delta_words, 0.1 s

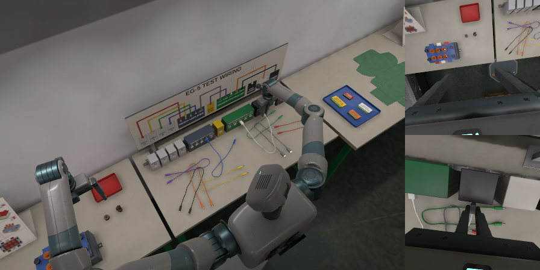R 352 1459 1185, 0 100 0, 85 0 52, 16. L -463 970 375, 0 100 0, 85 0 53, 128. Base. Camera 1513, -3 82 57, 100 4 0

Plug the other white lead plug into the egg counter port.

R left 5 away 9 tipaway 0 close 15 L right 0 tipaway 0
